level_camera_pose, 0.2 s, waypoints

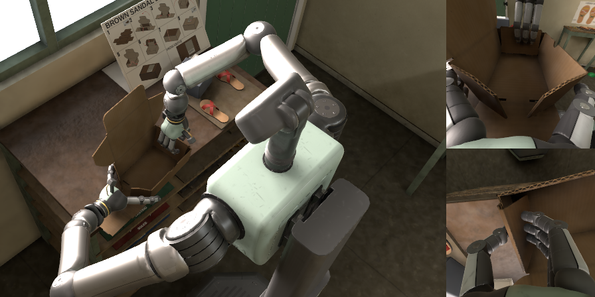R -46 1446 1036, -1 100 0, -70 0 -72, 17, tips 0 -22 144, 23 10 145, 0 13 144, -23 16 145. L -165 1467 896, 58 20 79, 81 0 -59, 126, tips 0 98 129, 23 -99 131, 0 -97 132, -23 -97 132. Base. Camera 2348, 7 81 58, 100 -8 0
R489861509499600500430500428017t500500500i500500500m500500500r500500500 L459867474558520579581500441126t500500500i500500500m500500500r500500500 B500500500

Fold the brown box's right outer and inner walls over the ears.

R489861509499600500430500428002t500520491i500492497m500495498r500489496 Li500501501
